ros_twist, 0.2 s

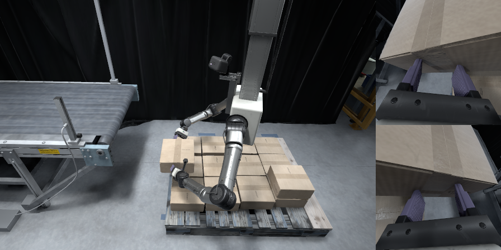R 453 17 519, 7 90 -44, 79 21 57, 60. L 377 297 520, 51 -74 -43, -79 -21 -57, 60. Base. Camera 64 1204 1621, 21 -77 -60, -96 -27 2

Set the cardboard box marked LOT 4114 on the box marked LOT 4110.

right_twist: {linear: {x: -0.117, y: 0.059, z: -0.152}, angular: {x: 0.00, y: 0.00, z: 0.00}}
right_gripper: {position: 0.060}
left_twist: {linear: {x: -0.115, y: 0.059, z: -0.156}, angular: {x: 0.00, y: 0.00, z: 0.00}}
left_gripper: {position: 0.060}
cmd_vel: {linear: {x: 0.000, y: 0.000}, angular: {z: 0.00}}
